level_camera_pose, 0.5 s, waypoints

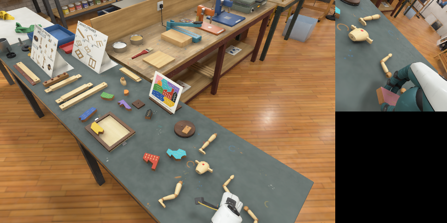R 229 907 341, 1 100 2, 50 -2 87, 20, tips 15 28 124, 24 62 126, 6 65 125, -10 43 56, -22 42 51. Base. Camera 1887, 0 71 71, 100 0 0
R557727335501600502550498587020t500500500i500500500m500500500r500500500l500500500 B500500500

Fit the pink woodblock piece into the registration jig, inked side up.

R557727335501600502550498587005t502518495i499490497m500492497 B552579457
